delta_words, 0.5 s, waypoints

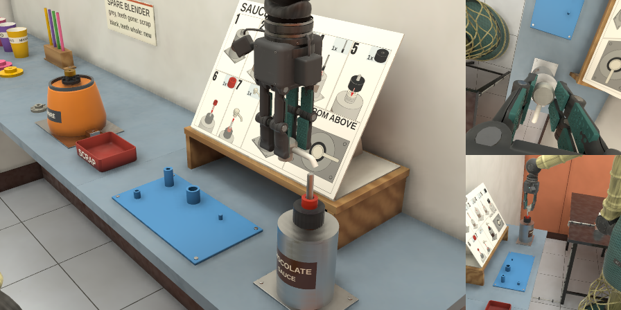R 70 333 721, 0 100 2, 78 -1 63, 31. Camera 599, -1 45 89, 100 2 0

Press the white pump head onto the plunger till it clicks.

R right 7 down 3 near 13 tipaway 0 close 10
